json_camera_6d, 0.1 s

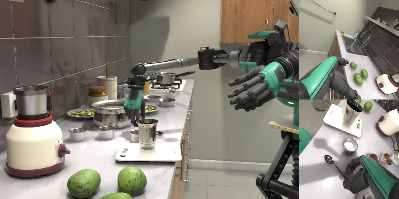R -38 94 1473, 18 86 47, -37 50 -78, 30, tips 15 24 124, 24 70 126, 6 70 126, -10 40 66, -21 40 60. L 217 -26 883, -86 38 34, 21 -33 92, 96, tips 15 12 123, 21 -106 124, 4 -106 125, -13 -107 122, -28 -104 102. Camera 1318, 0 -98 -19
{"right": {"position": [-0.038, 0.094, 1.473], "rotation": [0.911, 0.032, -0.410, -0.369, 0.504, -0.781], "gripper": 0.030, "thumb": [0.015, 0.024, 0.124], "index": [0.024, 0.070, 0.126], "middle": [0.006, 0.070, 0.126], "ring": [-0.010, 0.040, 0.066], "little": [-0.021, 0.040, 0.060]}, "left": {"position": [0.217, -0.026, 0.883], "rotation": [-0.462, -0.863, -0.205, 0.211, -0.331, 0.920], "gripper": 0.096, "thumb": [0.015, 0.012, 0.123], "index": [0.021, -0.106, 0.124], "middle": [0.004, -0.106, 0.125], "ring": [-0.013, -0.107, 0.122], "little": [-0.028, -0.104, 0.102]}}

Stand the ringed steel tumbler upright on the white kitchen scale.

{"right": {"position": [-0.038, 0.092, 1.471], "rotation": [0.908, 0.026, -0.419, -0.375, 0.499, -0.782], "gripper": 0.032, "thumb": [0.015, 0.022, 0.124], "index": [0.023, 0.072, 0.126], "middle": [0.006, 0.072, 0.126], "ring": [-0.010, 0.041, 0.066], "little": [-0.021, 0.040, 0.059]}, "left": {"position": [0.217, -0.025, 0.882], "rotation": [-0.463, -0.863, -0.205, 0.211, -0.332, 0.920], "gripper": 0.096, "thumb": [0.015, 0.012, 0.123], "index": [0.021, -0.106, 0.124], "middle": [0.004, -0.106, 0.125], "ring": [-0.013, -0.107, 0.122], "little": [-0.028, -0.104, 0.102]}}
